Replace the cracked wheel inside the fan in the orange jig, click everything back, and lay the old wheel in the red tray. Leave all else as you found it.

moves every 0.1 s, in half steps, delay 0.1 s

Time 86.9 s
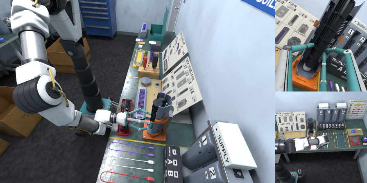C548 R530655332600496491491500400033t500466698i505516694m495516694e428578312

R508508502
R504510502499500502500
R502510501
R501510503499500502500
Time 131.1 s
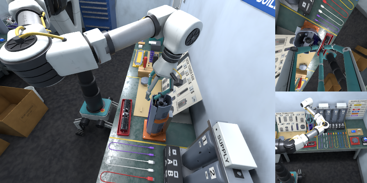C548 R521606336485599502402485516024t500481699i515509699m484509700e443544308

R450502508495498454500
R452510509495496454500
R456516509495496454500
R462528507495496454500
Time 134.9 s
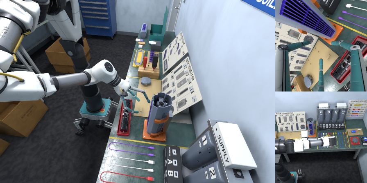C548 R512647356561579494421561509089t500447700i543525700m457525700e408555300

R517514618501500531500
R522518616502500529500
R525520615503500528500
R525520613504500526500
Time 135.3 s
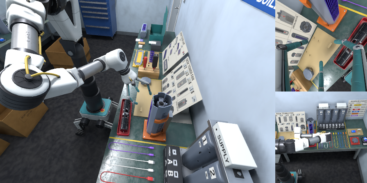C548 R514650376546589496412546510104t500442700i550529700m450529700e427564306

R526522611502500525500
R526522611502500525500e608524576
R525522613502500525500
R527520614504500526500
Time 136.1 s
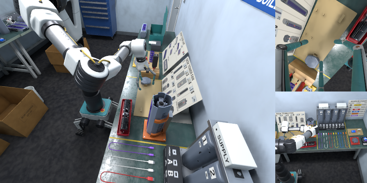C548 R522659412518598499402518511104t500442700i550529700m450529700e463574333

R520524600502500521500
R517526592503500517500
R515526582501500512500
R512526576502502510500
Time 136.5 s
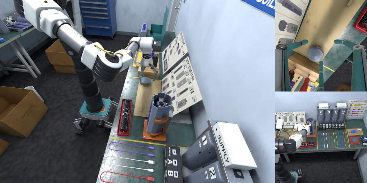C548 R525664428506600500401506511104t500442700i550529700m450529700e474577349

R507528567
R505526562500500504500
R504522548
R503514537501500503500
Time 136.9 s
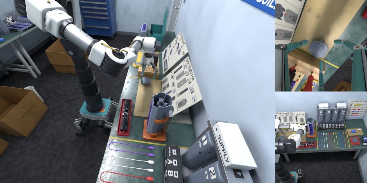C548 R526669439501600500401501512104t500442700i550529700m450529700e478580361

R501508522
hold
hold
R499498502
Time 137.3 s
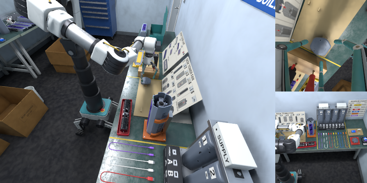C548 R527671443500600501401500512104t500442700i550529700m450529700e479581366

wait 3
R498504504
R499514506498500499500
R499528511
R500540513
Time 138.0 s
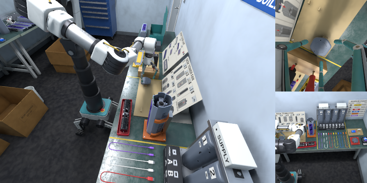C548 R527672443501600501401500512104t500442700i550529700m450529700e479582366

R501542512498500499500
R500538509
R500530504
R499526502
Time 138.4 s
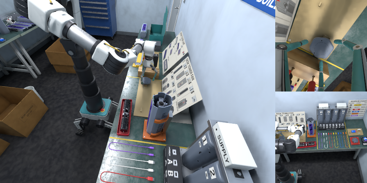C548 R528679445501600500401501512104t500442700i550529700m450529700e478585370

R499520502
R499512502
R498506504
hold
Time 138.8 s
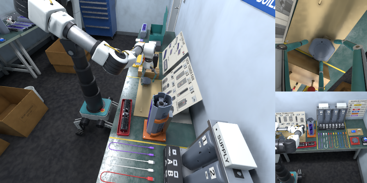C548 R528682445501600500401501512104t500442700i550529700m450529700e478586371

hold
Rt500503500i498499500m502499500
Rt500508500i493496500m507496500
Rt500512500i490494500m510494500
Rt500512499i485491499m516491499
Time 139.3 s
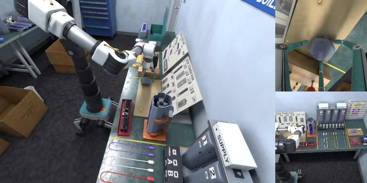C548 R528683445501600500401501512098t500445700i548528700m452528700e478586371

Rt500501500i500500499m500500499
Rt500511499i486492498m514492498
Rt500529495i464480492m536480492
Rt500546488i444468481m556468481
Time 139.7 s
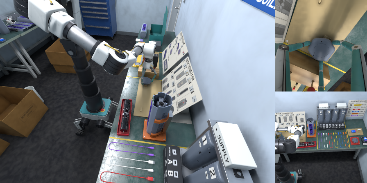C548 R528683445501600500401501512087t500452699i544525699m456525699e478587371

Rt500544488
Rt500536492i453472486m547472486
Rt500528495i461476490m539476490
Rt500523497i467480493m533479493
Rt500519498i471482495m529482495
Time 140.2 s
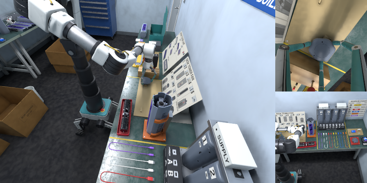C548 R528683445501600500401501512083t500455698i543526699m458526699e478587371

Rt500518498i473484496m526484496
Ri473485496
R499496502t500520497i471484495m529483495
R499494502t500521497i470483494m530483494
R499488502
R497482501
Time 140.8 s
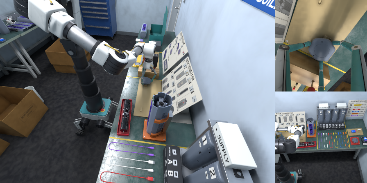C548 R528682445501600500401501512084t500454699i543525699m457525699e478586371

R497476501
R497468501
R499460502
R499454502
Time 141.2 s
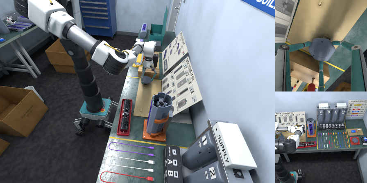C548 R528679445501600500401501512084t500454699i543525699m457525699e478585370

R497456501
R497464501
R499474502
hold
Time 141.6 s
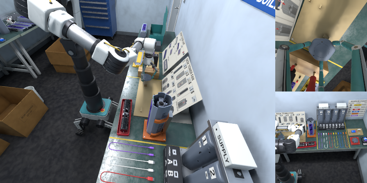C548 R527673445501600500401501512084t500454699i543525699m457525699e479583368

hold
hold
hold
R496484494
R496466485
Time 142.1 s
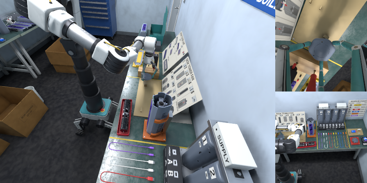C548 R528671445501600500401501512084t500454699i543525699m457525699e479582368

R494436469
R493410453
R495396434t500520497i470484494m530484494e498444427
R495394419499500502500e492440417
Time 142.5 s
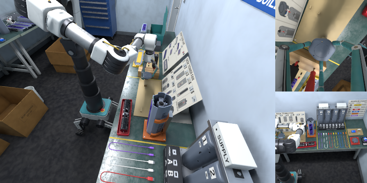C548 R527663441501600500401501512084t500454699i543525699m457525699e479578362

R497398406e484440414
R496404399499498502500e476444412
R496406397e471444414
R496406397
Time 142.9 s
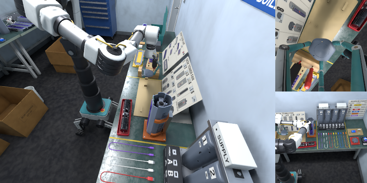C548 R527646426501600500401501512084t500454699i543526699m457525699e477569348

R497406395
R497406395
R497406395
R496406397499498502500
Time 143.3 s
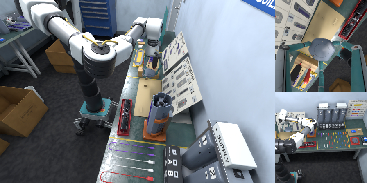C548 R526633410501600500401501511084t500454699i543526699m457525699e471560334

R498406398
R498406398
R499408396
R499414396497498501500
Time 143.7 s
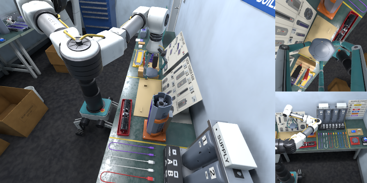C548 R526616390501600500401501510084t500454699i543526699m457525699e463551324

R504426396
R507436398e458464463
R511450399m531485494e461472469
R515460399e464476473
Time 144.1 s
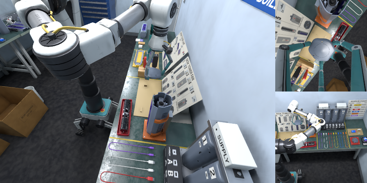C548 R526605375500600499400500509084t500454699i543526699m457525699e455545316

R518472403
R518478407i471485495m530485495
R516484426
R511488448
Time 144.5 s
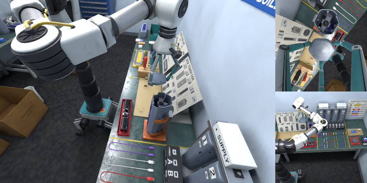C548 R529599358500600499400500509084t500454699i543526699m458526699e450541312

R504492473
hold
hold
hold
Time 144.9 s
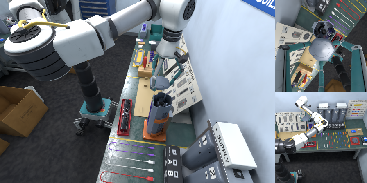C548 R531597348500600499400500509084t500455699i543526699m458526699e449541311

R498496504
hold
R500496500
R502498492
R504500477500502500500
R508502459t500519498i471486495m529484495
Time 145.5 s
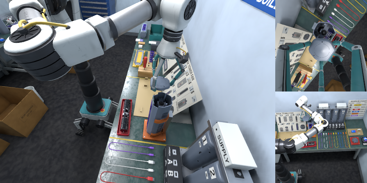C548 R531597347500600499400500509084t500455699i543526699m458526699e449541311

R511504448
R511506443501502498500
R510512450
R509518462t500518497m528486495
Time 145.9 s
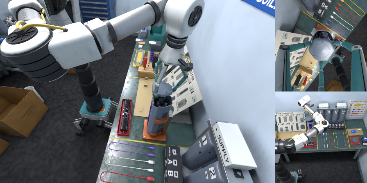C548 R533599340500600499401500510084t500455699i543526699m457526699e447541311

R505524476
R503526488
R501524494
R499522497
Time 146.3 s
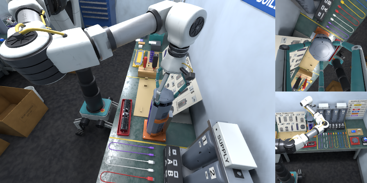C548 R535603334500600500401500511084t500455699i543526699m457526699e446543310

R497518501
R498516504t500517498i473486495
R498512504500500500500
R498508504
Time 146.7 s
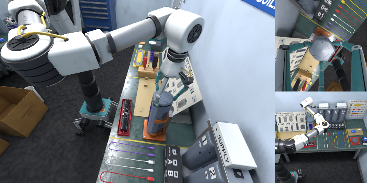C548 R535607334501600500401501511084t500455699i543526699m457526699e446544310

R497504503
hold
Rt500509499i486493498m514493498
R498498504t500501500i500500501m500500501
Rt500499500i501500500m499500500
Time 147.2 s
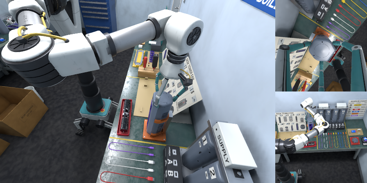C548 R535608334500600500401500511087t500454699i544527700m456527700e446545310

Rt500498500i501501500m499501500
Rt500498500i501501500m499501500
Rt500497500i502501500m498501500
Rt500493500i504501500m496502500
Ri503500500m497500500
Ri501499500m499499500
Rt500499501i499499500
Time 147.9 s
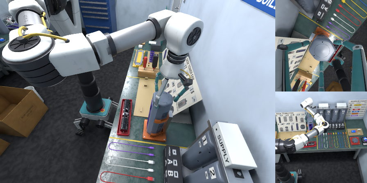C548 R535608334500600500401500511097t500446699i548529699m452529700e446545310

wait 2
R497492501
R497484503
R495472502
R495464502e499480497
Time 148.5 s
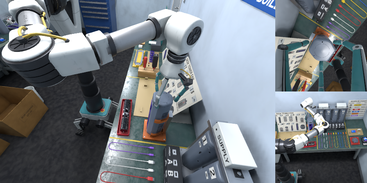C548 R535608334500600500401500511097t500445700i547528699m452527700e446545310

R495464502e501480498
R497470503e503484499
R497482503502500501500e500498500
Re500502500
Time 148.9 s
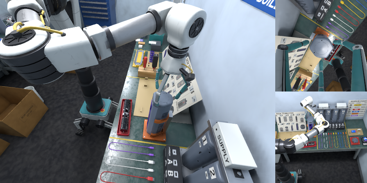C548 R534602334500600500401500511097t500445700i547528699m452527700e446542310

R497494501
Rt500502500i498498500m502499500
Rt500508500i493496500m507496500
Rt500512500i490494500m510494500
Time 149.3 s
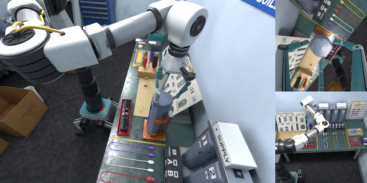C548 R534602334500600501401500511096t500446700i547527699m453527700e446542310

Rt500512500i490494500m510494500
Rt500512500i490494500m510494500
Rt500506499i493496499m507496499
Rt500522495i473485493m527485493
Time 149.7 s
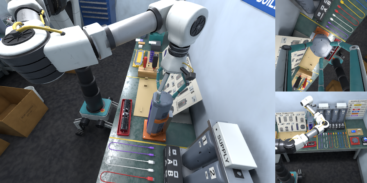C548 R534602334500600501401500511069t500460700i535520699m464521700e446542310

Rt500501500i498499500m502499500
hold
R498500504
R498502504
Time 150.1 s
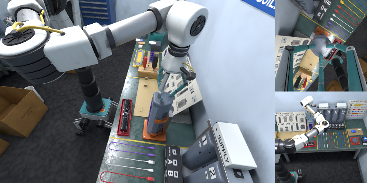C548 R534602334500600501401500511050t500467699i526515698m474515699e446542310

R498506504
R497510503
R497514503
R497514503
